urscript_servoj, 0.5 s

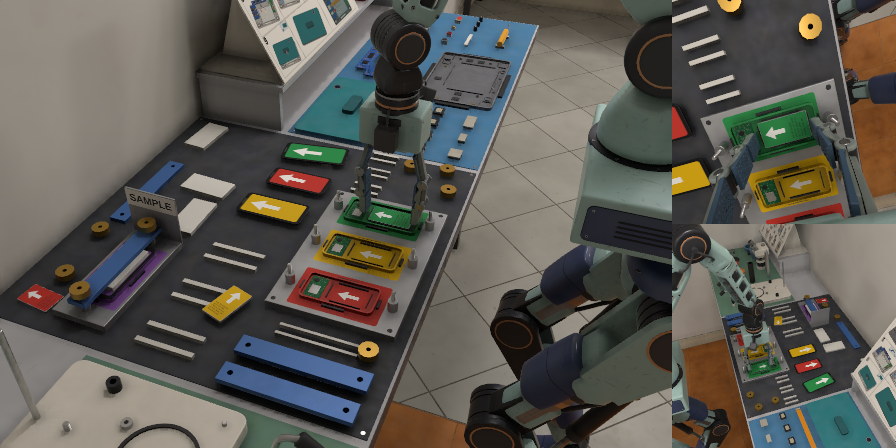R joints 9 30 25 131 -29 24 -48, 375 84 826, 0 0 -100, -100 3 0, 74. Torso joints 341. Base. Camera 141 936 1477, 28 -73 -62, -93 -36 0
servoj([0.1488, 0.5169, 0.4289, 2.2905, -0.5117, 0.4248, -0.8369])
rq_move(118)
set_torso([0.341])
set_base([0.000, 0.000, 0.0000])

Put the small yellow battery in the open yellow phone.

servoj([-0.1258, 0.5493, 0.3359, 2.0317, -0.3030, 0.6054, -0.2769])
rq_move(111)
